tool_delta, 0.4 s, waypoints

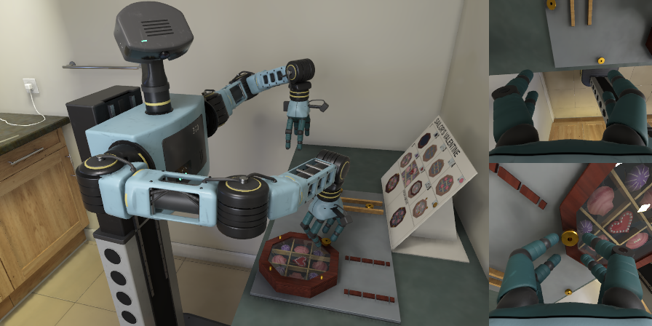R 185 598 749, -3 100 7, -91 0 -41, 32, tips 18 -24 131, 19 24 131, -19 24 131, -19 -24 131. L 158 438 1053, 0 100 0, -35 0 -94, 106, tips 19 61 131, 19 -61 131, -19 -61 131, -19 61 131. Base. Camera 662, -2 44 90, 100 4 0

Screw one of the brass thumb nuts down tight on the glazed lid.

R509515499491499387501t500499500i500501500m500500500r500500500 L500499501500500499501t500500500i500500500m500500500r500500500 B500500500
